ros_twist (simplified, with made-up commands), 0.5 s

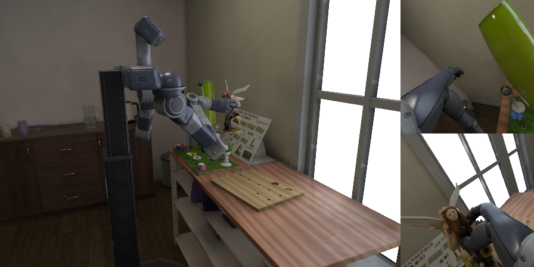R 502 92 389, 81 49 -33, 55 -82 15, 32, tips 15 22 124, 23 68 125, 5 70 125, -10 43 56, -22 41 51. L 343 561 372, 38 29 -88, -69 -54 -48, 96, tips 15 28 113, 21 -122 114, 4 -123 115, -13 -122 112, -29 -119 90. Base. Camera -208 -1290 638, 35 90 -25, 93 -36 -2

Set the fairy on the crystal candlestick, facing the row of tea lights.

right_twist: {linear: {x: 0.008, y: 0.149, z: 0.041}, angular: {x: 0.00, y: 0.00, z: 0.00}}
right_gripper: {position: 0.017}
right_thumb: {thumb_x: 0.000, thumb_y: 0.000, thumb_z: 0.000}
right_index: {index_x: 0.000, index_y: 0.000, index_z: 0.000}
right_middle: {middle_x: 0.000, middle_y: 0.000, middle_z: 0.000}
right_ring: {ring_x: 0.000, ring_y: 0.000, ring_z: 0.000}
right_little: {little_x: 0.000, little_y: 0.000, little_z: 0.000}
left_twist: {linear: {x: 0.000, y: 0.000, z: 0.000}, angular: {x: 0.00, y: 0.00, z: 0.00}}
left_gripper: {position: 0.096}
left_thumb: {thumb_x: 0.000, thumb_y: 0.000, thumb_z: 0.000}
left_index: {index_x: 0.000, index_y: 0.000, index_z: 0.000}
left_middle: {middle_x: 0.000, middle_y: 0.000, middle_z: 0.000}
left_ring: {ring_x: 0.000, ring_y: 0.000, ring_z: 0.000}
left_little: {little_x: 0.000, little_y: 0.000, little_z: 0.000}
cmd_vel: {linear: {x: 0.000, y: 0.000}, angular: {z: 0.000}}
